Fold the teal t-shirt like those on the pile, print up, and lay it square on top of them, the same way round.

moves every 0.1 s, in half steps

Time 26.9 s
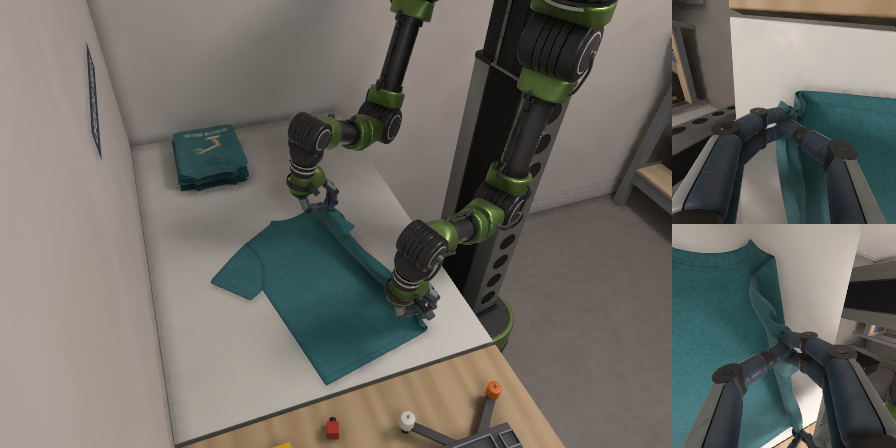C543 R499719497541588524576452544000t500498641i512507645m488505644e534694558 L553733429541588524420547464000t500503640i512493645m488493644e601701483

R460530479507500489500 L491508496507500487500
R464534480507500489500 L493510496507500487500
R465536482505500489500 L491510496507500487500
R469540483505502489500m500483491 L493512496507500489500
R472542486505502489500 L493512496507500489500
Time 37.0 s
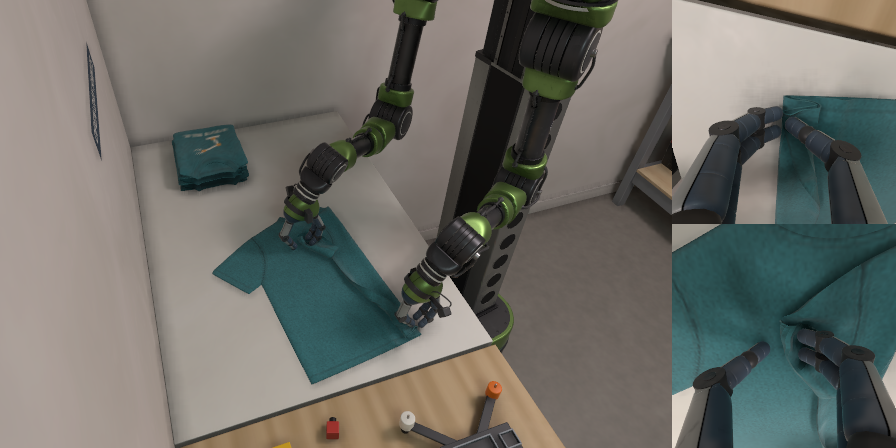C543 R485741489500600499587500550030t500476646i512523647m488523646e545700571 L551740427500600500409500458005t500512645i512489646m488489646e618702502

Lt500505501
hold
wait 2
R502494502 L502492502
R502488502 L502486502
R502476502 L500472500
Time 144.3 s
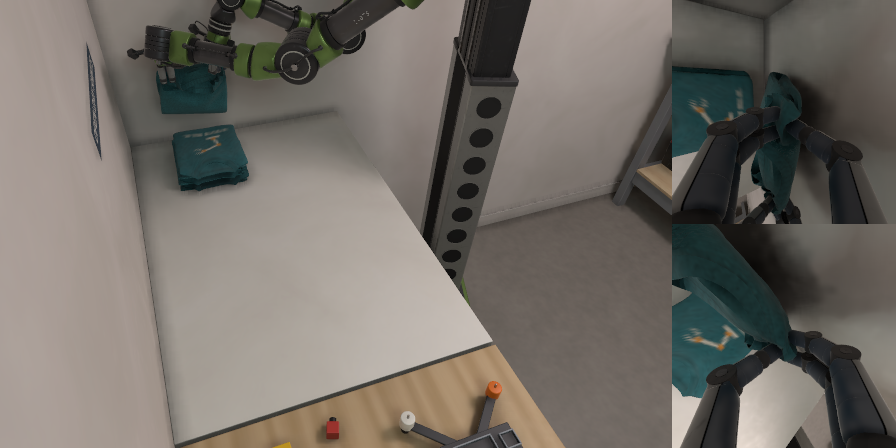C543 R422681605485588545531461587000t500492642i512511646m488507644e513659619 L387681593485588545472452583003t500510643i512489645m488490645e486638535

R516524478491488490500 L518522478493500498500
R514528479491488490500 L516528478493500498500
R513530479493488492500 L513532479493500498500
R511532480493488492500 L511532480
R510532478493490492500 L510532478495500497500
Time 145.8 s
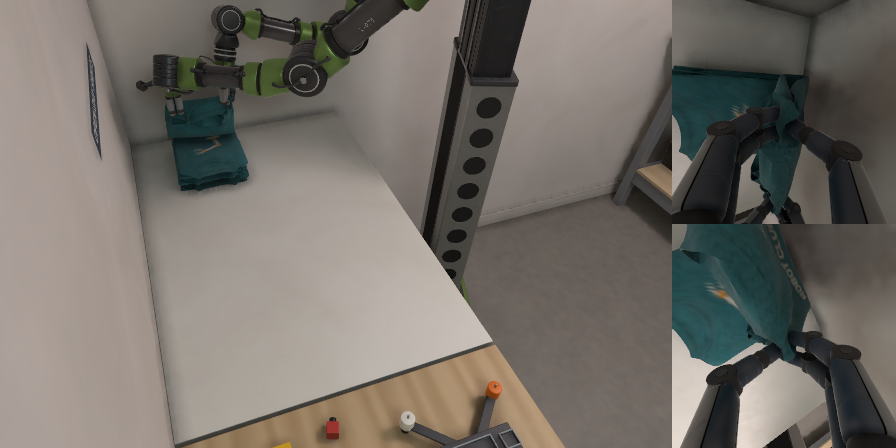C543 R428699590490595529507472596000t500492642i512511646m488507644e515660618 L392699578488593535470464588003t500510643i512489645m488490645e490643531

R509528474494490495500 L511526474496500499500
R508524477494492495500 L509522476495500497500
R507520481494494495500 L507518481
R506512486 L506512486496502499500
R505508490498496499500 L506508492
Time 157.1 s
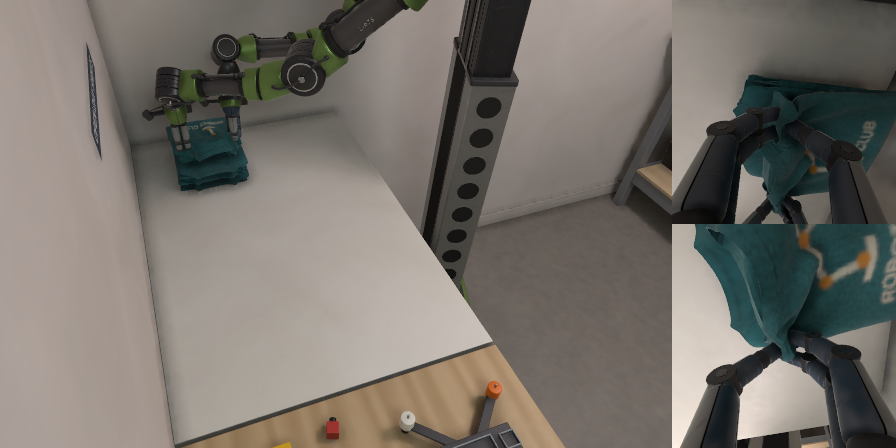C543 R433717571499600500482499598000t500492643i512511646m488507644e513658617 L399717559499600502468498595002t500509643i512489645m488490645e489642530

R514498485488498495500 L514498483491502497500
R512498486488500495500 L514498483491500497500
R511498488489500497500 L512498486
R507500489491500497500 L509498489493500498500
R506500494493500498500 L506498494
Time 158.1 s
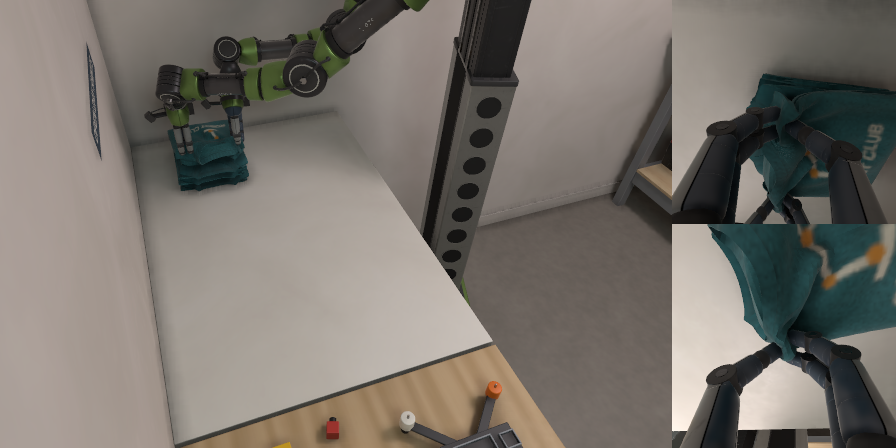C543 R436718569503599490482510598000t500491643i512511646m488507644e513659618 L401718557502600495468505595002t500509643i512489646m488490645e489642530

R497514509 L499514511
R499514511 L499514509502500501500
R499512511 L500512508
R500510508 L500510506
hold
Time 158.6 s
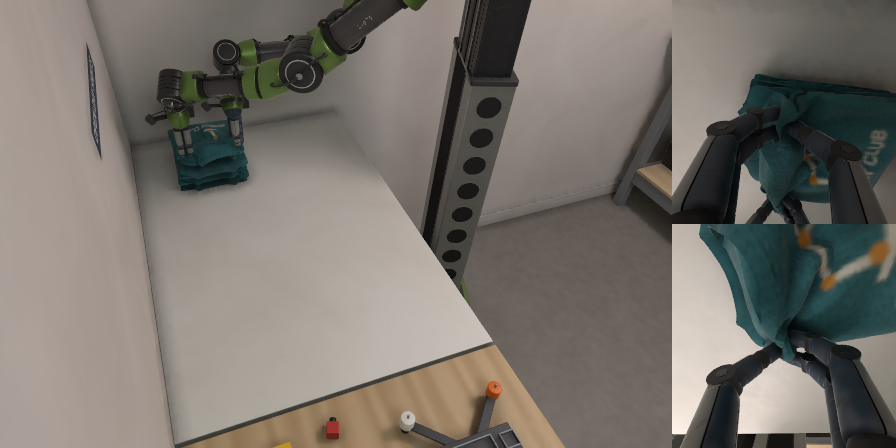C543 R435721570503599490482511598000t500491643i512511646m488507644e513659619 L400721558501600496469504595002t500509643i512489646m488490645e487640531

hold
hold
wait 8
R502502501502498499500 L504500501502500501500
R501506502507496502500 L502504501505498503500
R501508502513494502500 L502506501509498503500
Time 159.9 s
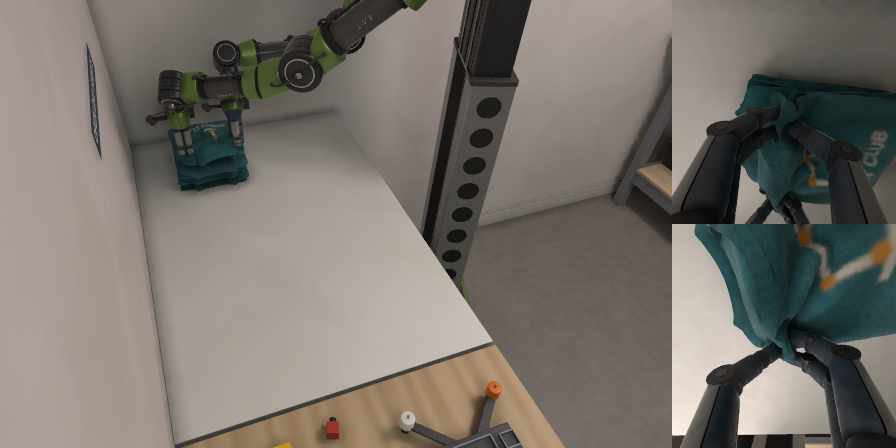C543 R435722571503600491481509598000t500492643i512511646m488507644e512658618 L400722559501600497468503595002t500509643i512489646m488490645e487640531

R500508500518492505500 L500508500512498505500
R500506500521490506500 L502506499516500505500
R502504499523490508500 L502506499516500505500
R502504499521492508500 L504504499514500504500
hold
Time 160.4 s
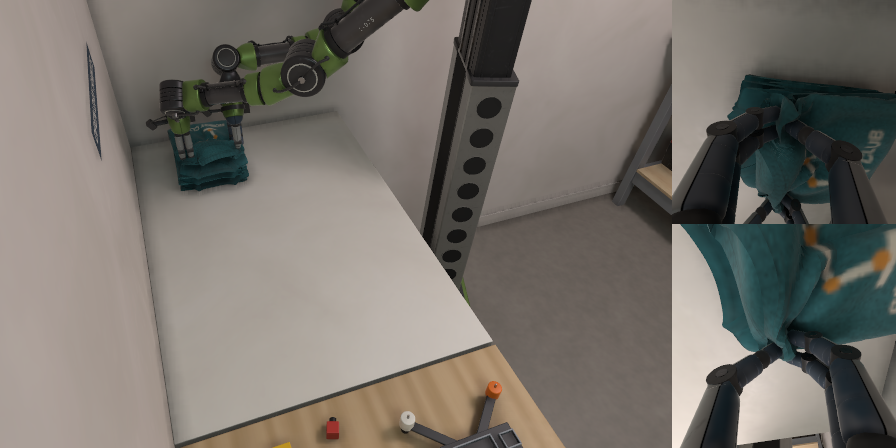C543 R434723571499600505475495597000t500492642i512511646m488507644e512658616 L399723559498600507468493594002t500509643i512489645m488490645e488642529

R502500499509498503500 L502498501
L502498501
L502500501
hold
R502502499 L502500501
hold
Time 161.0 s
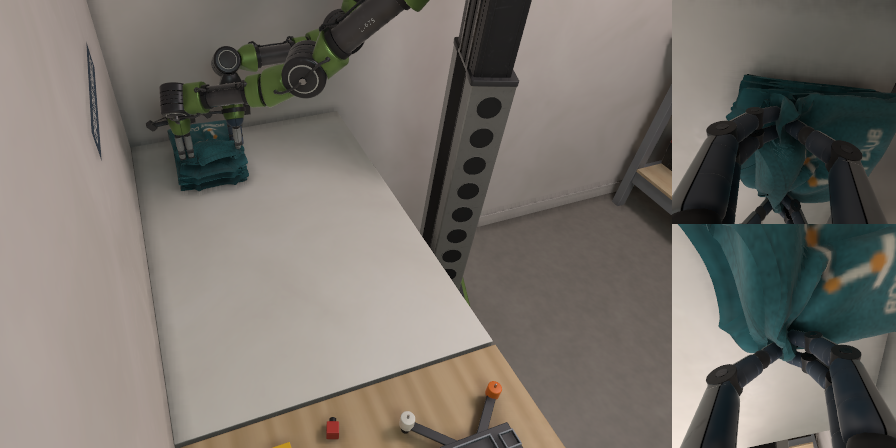C543 R434724571498600509474491596000t500492642i512511646m488507644e512657615 L399723559497600509468491594002t500509643i512489645m488490645e489642528

Rt500516492i500485493m500489495 L502500501i500515494m500514494
R502504499t500510496i500490496m500494498 L504504499t500490495i500510496m500509496
R503504497t500498501i500499499m500504501 L505504496t500501501i500501500m500500499
R505504494t500491503i500504501m500509503 L505502494t500508503i500495501m500494502
R506502492t500489503i500506501m500511502 L506500492t500510503i500493501m500492502
R506500492t500489502i500506500m500511501 L506500492t500510502i500493501m500492502
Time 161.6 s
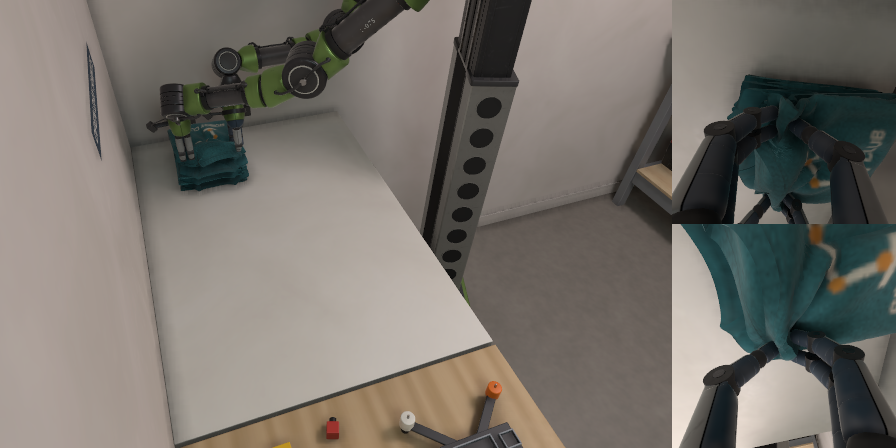C543 R435724570498600509474491596013t500485645i512516647m488514646e512657614 L400724558497600509468491594013t500515645i512485646m488485646e489642528

R506500492t500490501i500506500 L506500492t500509501i500493500m500492500
R504500493t500492501i500505500m500503500 L506500492t500507501i500494500m500497500
R504502493t500493500i500505500m500502500 L506500492t500507500m500498500
R504500493t500496500i500504500 L506500492i500499500
R504500493t500500499i500505500m500503500 L506500492t500505500i500499500m500498500
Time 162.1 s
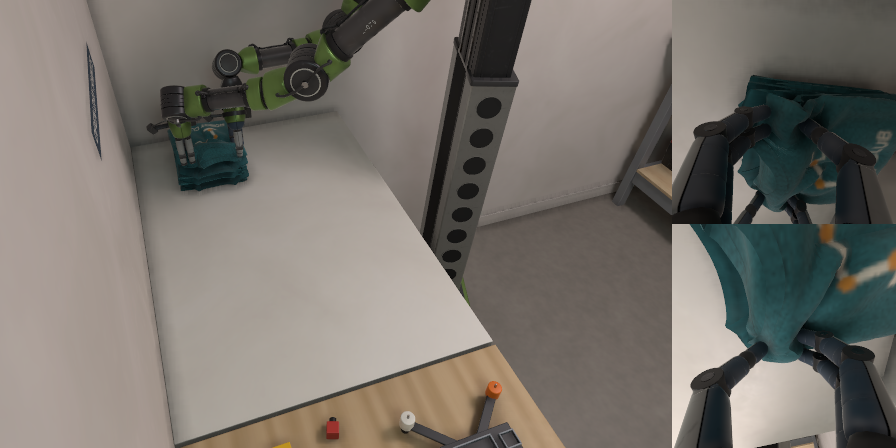C543 R435725569498600509474491596032t500473646i512523646m488521646e512657614 L400724557497600509468491594031t500526646i512478647m488479647e490643527

R504500493t500502500 L506500492t500503500
R506502492t500501500i500504500m500503500 L506500492t500503500i500498500m500497500
R506502492i500503500 L506500492i500498500
R506500492t500498500i500504500m500503500 L506500492t500502500i500497500m500496500
R506500492 L506500492m500497500
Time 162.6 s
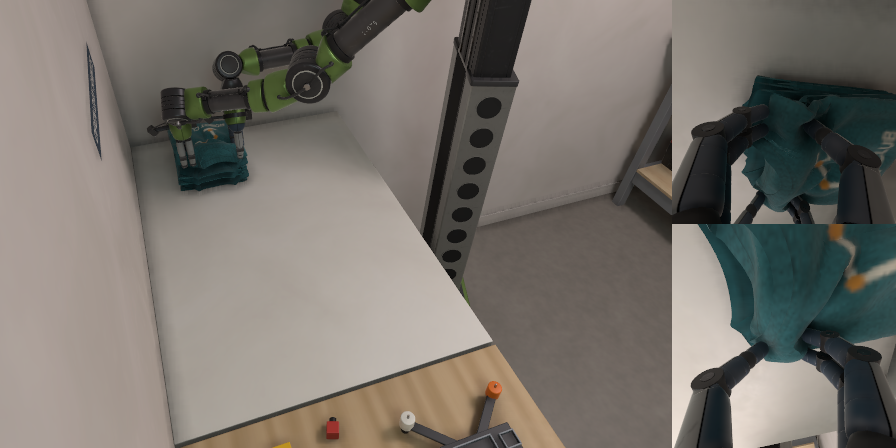C543 R436725567498600509474491596036t500474646i512528646m488525647e512657613 L401725555497600509468491594038t500531646i512475647m488475647e491644526

R505502490t500497500i500503500m500503500 L506500492t500501500i500497500m500497500
L506502492t500500499
R504500493 L506502492i500498500
R505500494i500499500
R503502497i500498500 Lt500498500
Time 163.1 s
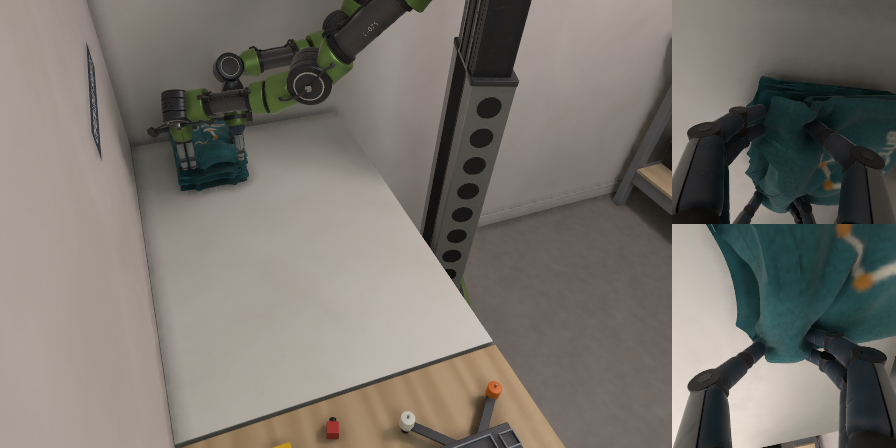C543 R436725565498600509474491596042t500471646i512532646m488528647e512657613 L401725553497600509468491594043t500532645i512472647m488473647e491645526

Ri500497500 Lt500497500
Ri500496500 L504502499t500496500
Ri500495500
Ri500495500 Lt500497500
Ri500494500
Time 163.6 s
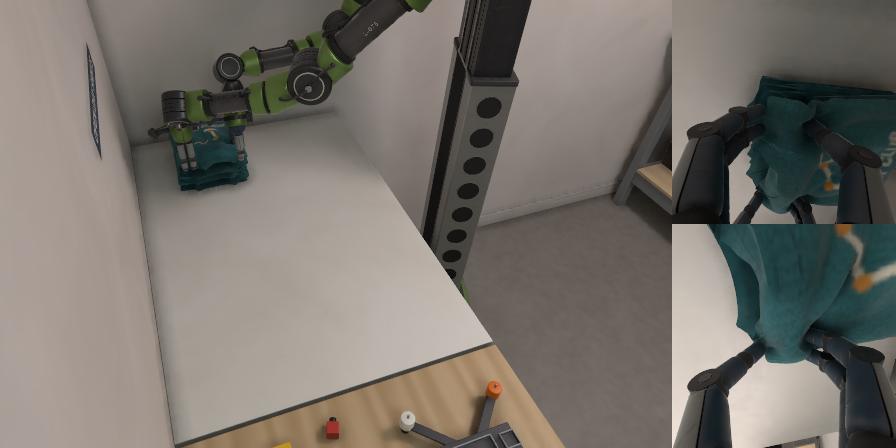C543 R436725565497600509474491596041t500471646i512531647m488528647e512657612 L402725553497600509468491594040t500530645i512472647m488473647e491645525

Lt500498501
Ri500494500
Lt500498500
Rt500498500i500496499m500502500 Lt500500499i500498500m500498500
R503500497498500501500i500497499 Lt500501500
R505502494t500497500i500499499m500503500 L503500497t500503500i500497500m500497500
R506500492 L503500495
Rt500497500i500500499m500503500 L504500493t500504500i500497500m500497500
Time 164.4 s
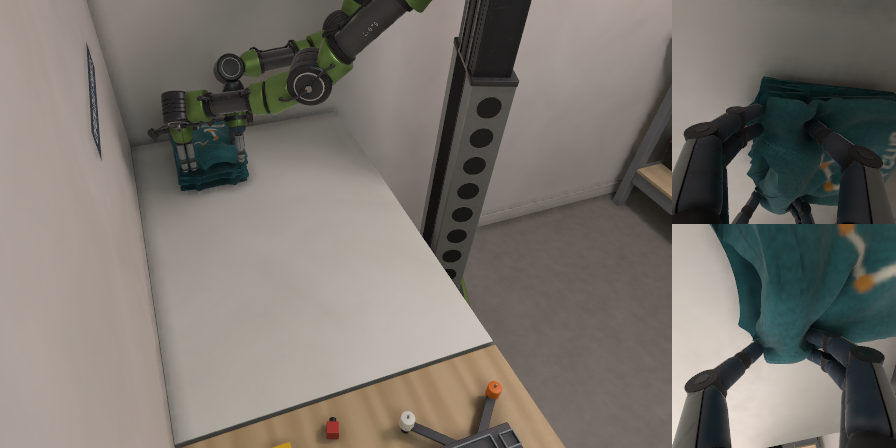C543 R437725565497600509475491596045t500468646i512531647m488530647e512657612 L402725553497600509468491594044t500531646i512469647m488470647e491645525

R505500494i500500499 L505500494t500504500
R505502494t500497500i500501500m500504500 L505500494t500505500i500497500m500496500
R504502493i500501500m500503500 L505500494t500504500
L505500494
Ri500499500
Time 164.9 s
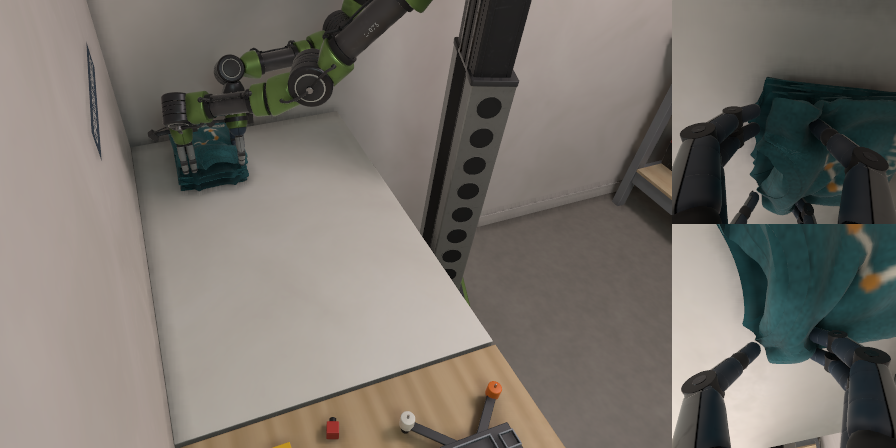C543 R437726563497600509475491596053t500465646i512536646m488534647e512657612 L402726551497600509468491594054t500537645i512466647m488466647e492645525

hold
L502500499
hold
Ri500497500 Lt500499500
hold
Ri500496500
Lt500499500
Lt500498500
Ri500496500
hold
R504498499 L504496499
R503494497i500495500 L504492499
R505486496 L505486496
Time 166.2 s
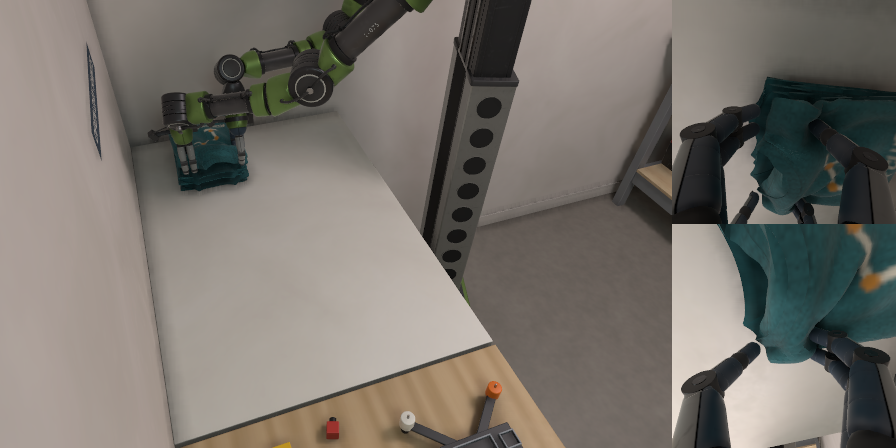C543 R437725563497600509475491596053t500465646i512535647m488534647e512657612 L402725551497600509468491594053t500536645i512466647m488466647e492645525

R505478494 L505478494
R504470493 L506470492t500498501
R505464490 L506462492
R505458490501502502500i500499500 L507458489502500501500t500499500
R505454490503504503500i500502500 L507454489505502503500t500501500
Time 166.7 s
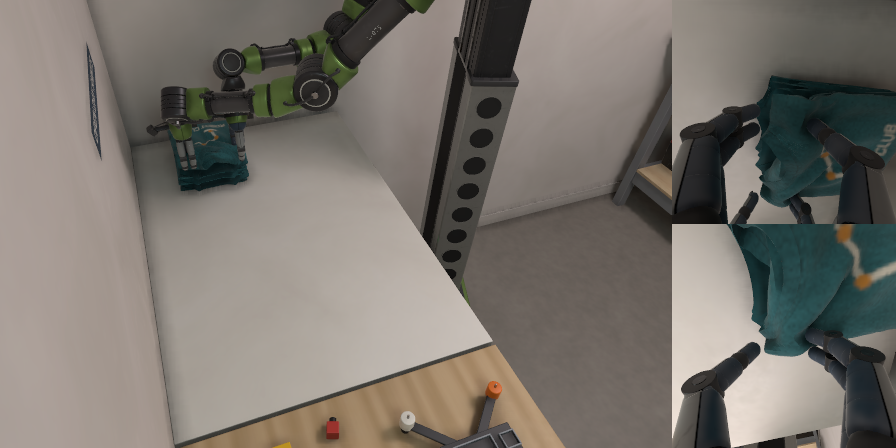C543 R438721562497600508474491596051t500465646i512531647m488534647e513657612 L403721550497600509468491594051t500535646i512466647m488466647e495648524

R505454490505506503500i500503500 L507452489507502504500
R505454490507508504500 L507452489509500503500t500501500
R505454490509508503500 L507452489511500503500
R507452489509508503500 L505454488512500505500
R505454490509508503500 L507456489512500505500
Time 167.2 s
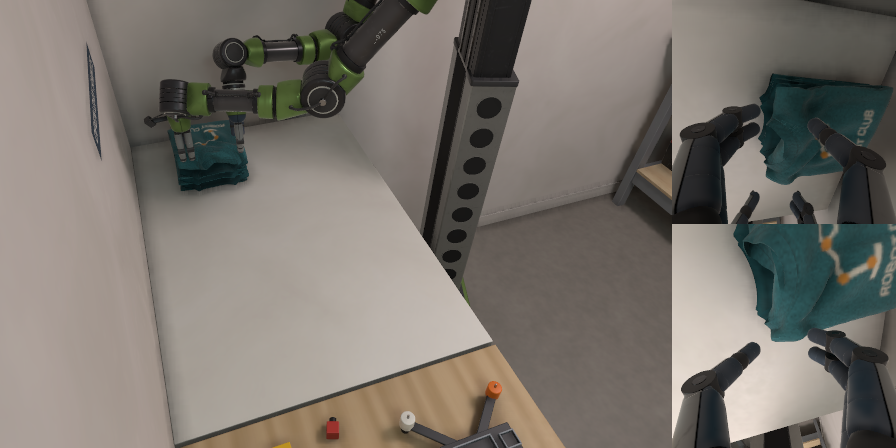C543 R438711559495599513480486597052t500465646i512534647m488534647e514658610 L403711547494599515468484593052t500535646i512466647m488466647e499651521

R505456490507508504500 L505456490511500503500
R506460492507508504500 L506460492509500503500
R505468494 L505468494507500502500
R503476497503504503500 L505476496505500503500
R504484499502504501500 L504484499
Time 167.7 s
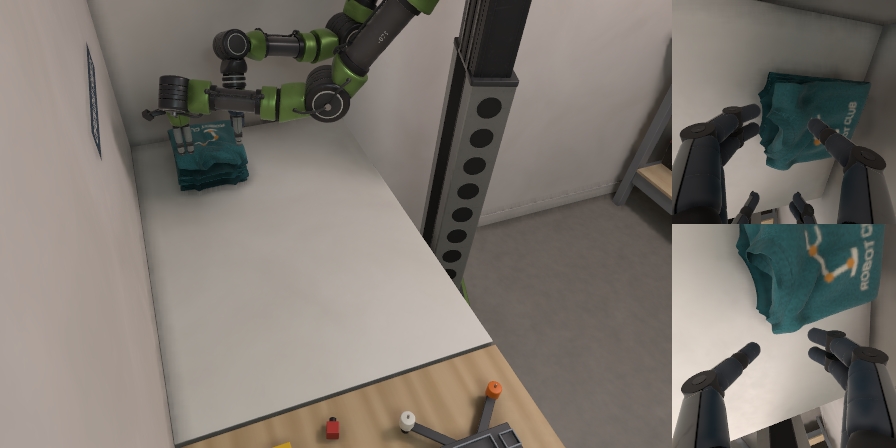C543 R439704558494598518485481597052t500465646i512534647m488534647e514657608 L404704546492597521469477592052t500535646i512466647m488466647e501652520

hold
hold
hold
hold
R502498501501498502500
R505498503501494502500
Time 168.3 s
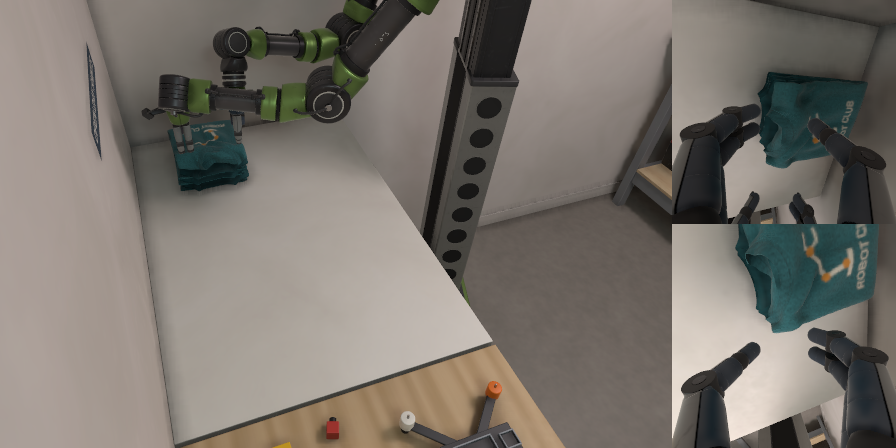C543 R439703558493598519485480597052t500465646i512534647m488534647e514657608 L404703546492597522469476592052t500535646i512466647m488466647e501652519

R507500504503490503500
R511500507504486505500
R513500509505480509500
R516500512508474512500t500499500i500501500
R521500513509468516500
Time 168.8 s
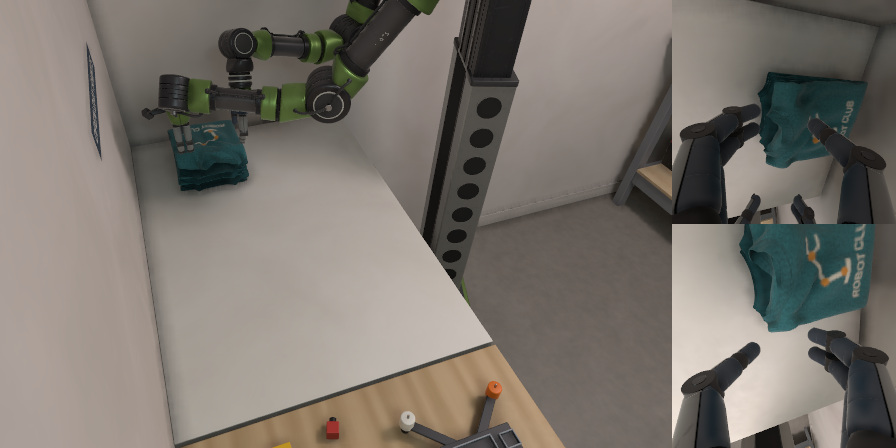C543 R441703559486597521474476594053t500464646i512534647m488534647e517658609 L404703546492597522469477592052t500535646i512466647m488466647e501652519

R524502516512462517500t500498500i500502500m500501500
R524502516512458517500t500499500
R524504518514456519500t500498500m500502500
R522504518512456519500t500499500i500501500
R522506518514456519500t500498500i500502500m500502500
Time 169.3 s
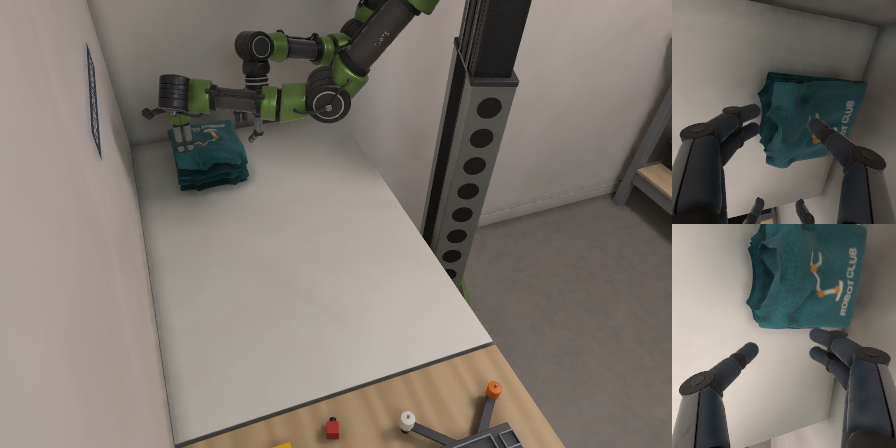C543 R444703562469592522455465582056t500463645i512536647m488536646e524662611 L404703546492597522469477592052t500535646i512466647m488466647e501652519

R519506515512456519500t500499500
R517506514512456519500t500498500i500502500m500502500
R513508515514456519500t500499500
R512508513514456519500t500498500m500502500
R510508512512456519500t500499500i500501500
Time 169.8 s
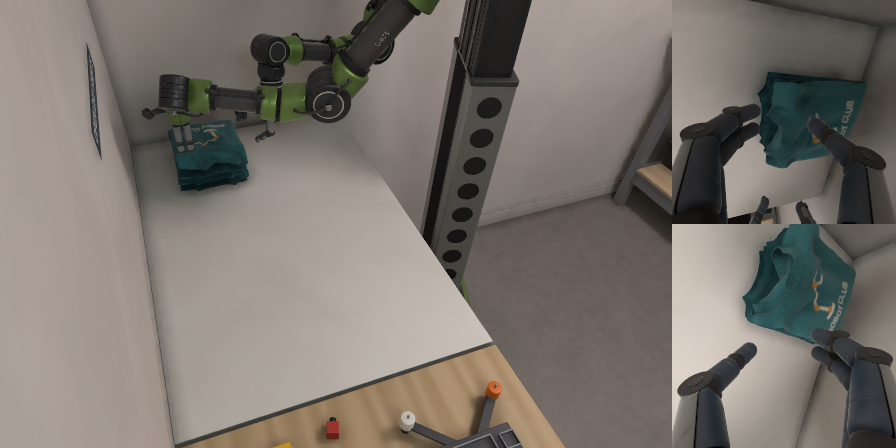C543 R447705565449584517437450559060t500461645i512538647m488538646e532665615 L404703546492597522469477592052t500535646i512466647m488466647e501652519

R508510512512456519500t500499500i500502500
R506510513513456521500t500499500m500501500
R506514513515456521500t500498500i500502500m500502500
R506514513515456521500
R506516513512456519500i500502500m500502500
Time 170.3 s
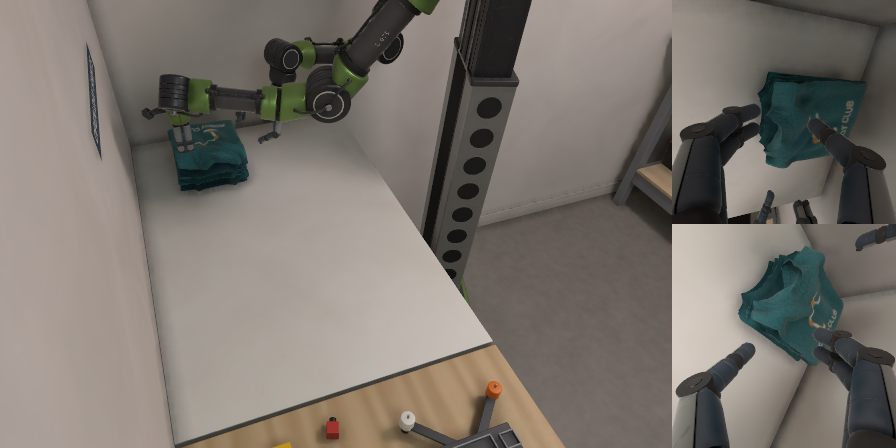C543 R447707567434575506430436533064t500459645i512540646m488540646e539667620 L404703546492597522469477592052t500535646i512466647m488466647e501652519

R506518513512456519500t500499500i500501500
R504518513512456519500t500498500i500502500
R502520514512456519500i500501500m500501500
R502522514512456519500i500502500m500502500
R502524514512456519500t500499500
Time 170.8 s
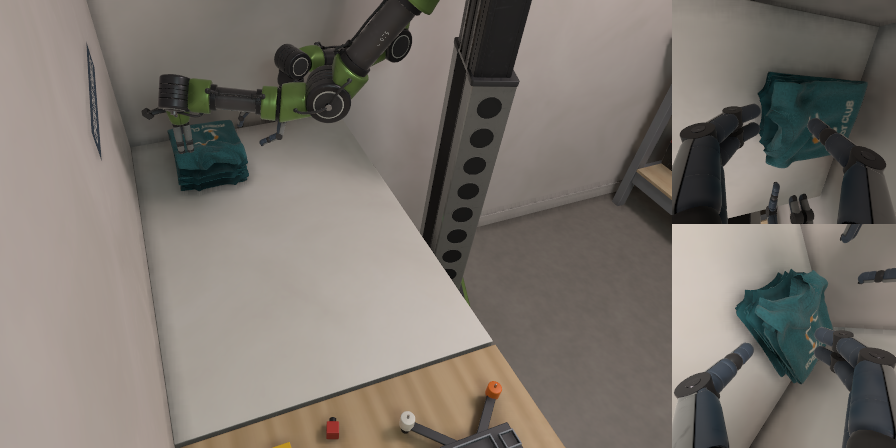C543 R447711568426567492433427509067t500457645i512541646m488541646e546668626 L404703546492597522469477592052t500535646i512466647m488466647e501652519

R502524514515456521500t500499500
R500524513513456521500
R500526515512458519500
R500524513509470514500
R499520511507482508500
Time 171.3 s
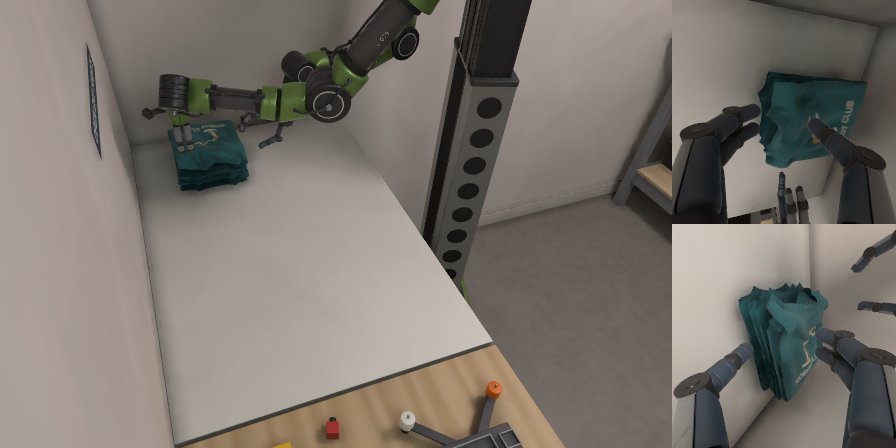C543 R447716571423558475444419483069t500456645i512542646m488542646e552669630 L404703546492597522469477592052t500535646i512466647m488466647e501652519

R500516506
R499514504501496502500
R501510504 L502498499
R501506504
hold
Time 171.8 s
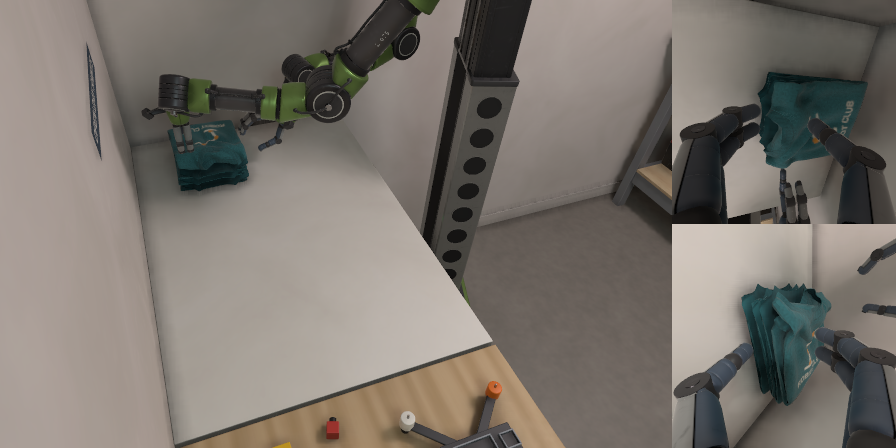C543 R447719571423557473446418481069t500456645i512542646m488542646e553669631 L404703546492597522469477592052t500535646i512466647m488466647e501652519

hold
hold
R502500499 L502500499502500501500
R501500498 L504502499504498501500
R501500496 L505506496507496504500
R500500492 L506510494512494505500t500502500i500498500m500498500
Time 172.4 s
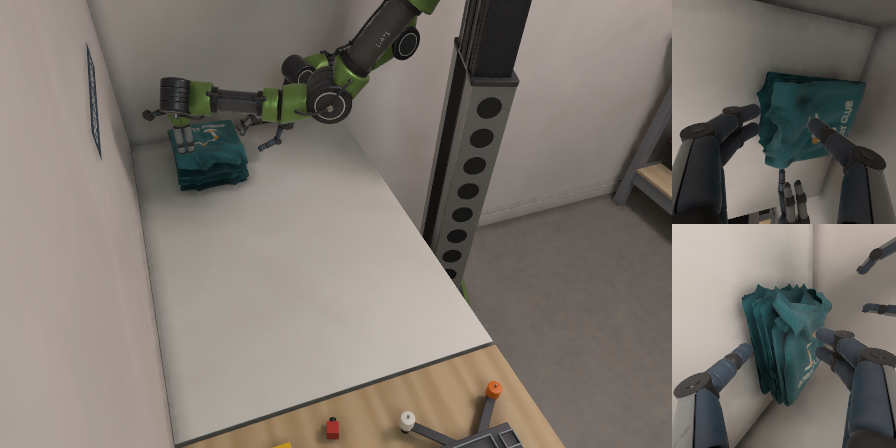C543 R446719571423557473446418481069t500456645i512542646m488542646e552669631 L404703545491597524468475591052t500535646i512466647m488466647e502653519

R499500490 L508516491517492509500
R498500486 L509520489522490510500t500503500i500497500m500497500
R495500485 L509524489524488511500
R495500485 L507524489525486513500t500503500i500497500m500497500
R495502485 L508526491527486513500
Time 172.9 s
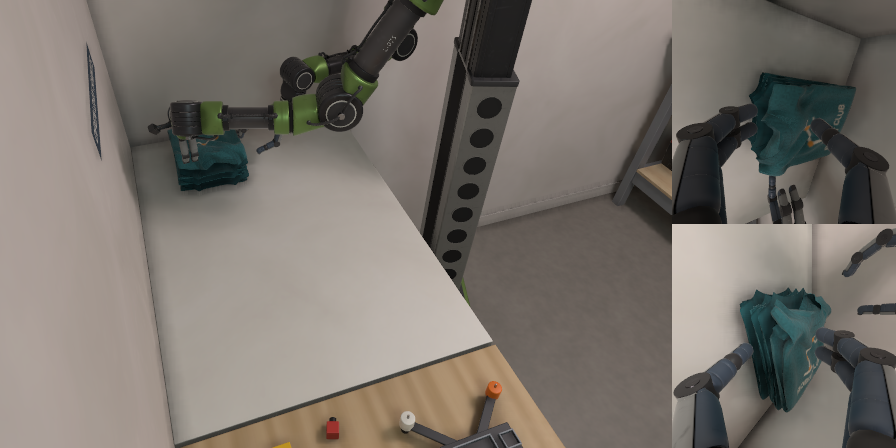C543 R445719569423557473446418481069t500456645i512542646m488542646e550669629 L405707544483592536464460584059t500539646i512463647m488462647e507656516

R497502484 L506526494527486513500t500502500i500497500m500497500
R497502484 L505528494527486513500
R497502484 L501526498525486513500t500503500i500497500m500497500
R497500484 L501528496525486513500
R497500484 L499528496525486513500t500503500i500497500m500497500
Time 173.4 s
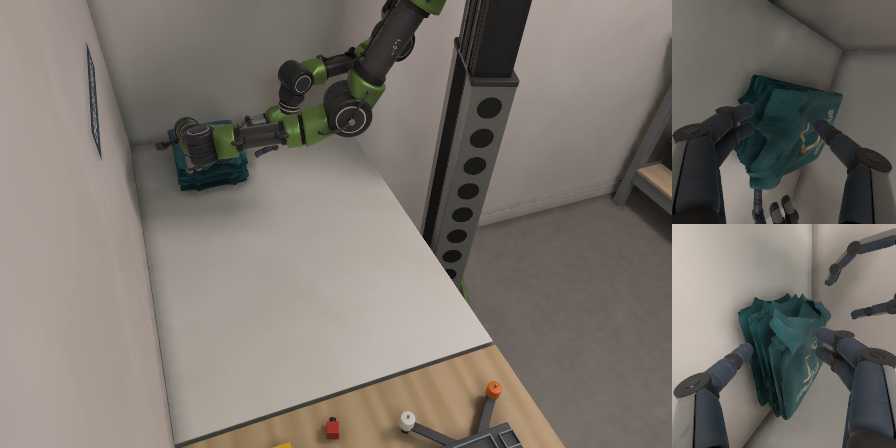C543 R444720565423557473446418481069t500456645i512542646m488542646e548669628 L405713543471582550461442572066t500542646i512459647m488459647e512659515

R497502484 L497528497527486513500
R498502486 L497526497524488511500
R496502489 L495522497517490509500
R497500490 L496518499510494505500
R498500492 L496512501
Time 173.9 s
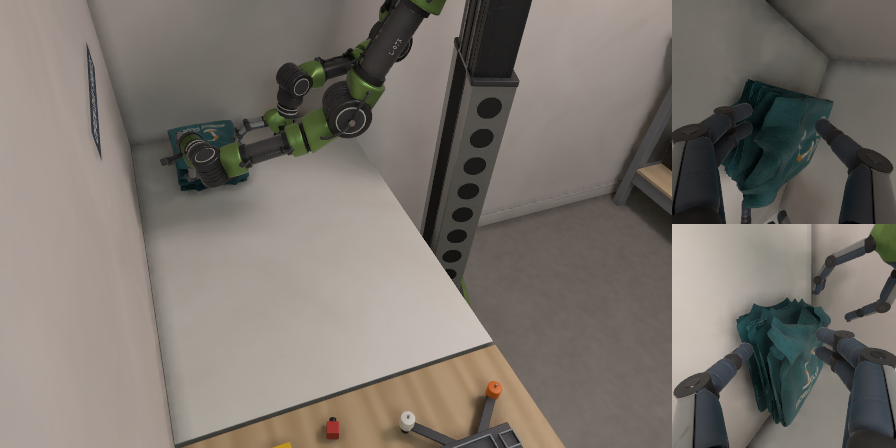C543 R443721562423557473446418481069t500456645i512542646m488542646e546668626 L404718542462571559461430559069t500544646i512458647m488457647e512658513

L498508501
hold
R502498499
hold
L502498501
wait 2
R502500501 L504498501501500502500
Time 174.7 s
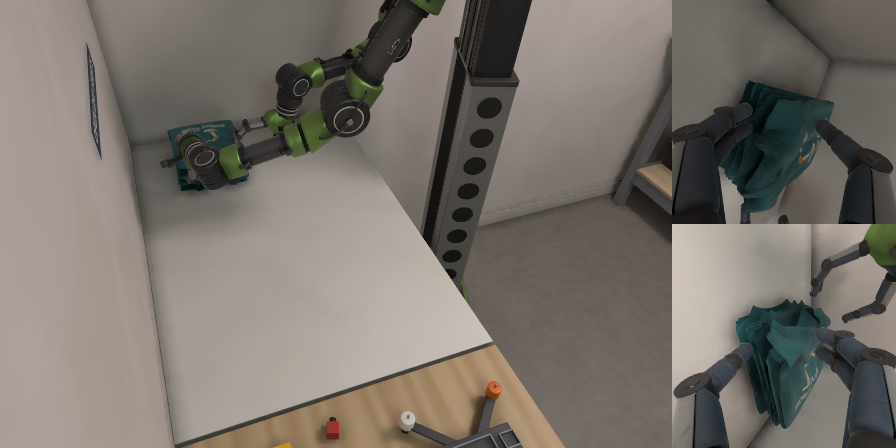C543 R443720562423557473446418481069t500456645i512542646m488542646e546668625 L403719542461571559461429559069t500544646i512458647m488457647e510658513

R504500501t500501500i500499500m500499500 L507500502
R508500500502502499500t500505500i500497500m500496500 L513500500503500503500t500496500i500503500m500503500
R512498498t500503500 L519502500505500503500t500497500
R515498500t500505500i500496500m500496500 L525502501506500505500t500495499i500504499m500504499
R518498499t500512498i500490499m500491499 L530504501507500504500t500488498i500510499m500510499
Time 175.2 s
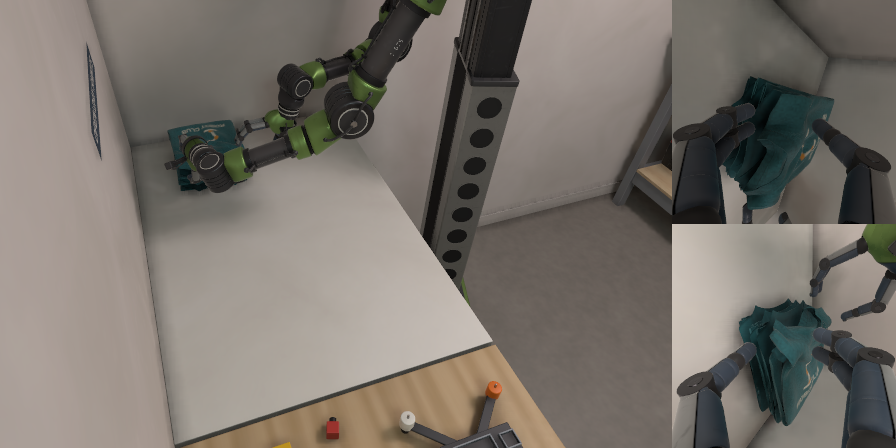C543 R445721561423558474445419481060t500461645i512539646m488538646e546668626 L406720542460569561462427557061t500539645i512461646m488461646e513659513

R520498498499500498500t500504500i500495500m500496500 L530504503508500506500t500498500i500502500m500502500
R520498498t500506500i500494500m500494500 L529506506508500506500t500492499i500507500m500507500
R520496496501500498500t500500501i500498501m500498501 L527506506508500506500t500501501i500500501m500501501
R520498496t500505500i500496500m500496500 L523504508509500508500t500499500i500502500m500503500
R520498498501500498500t500503500 L521506508509500508500i500501500
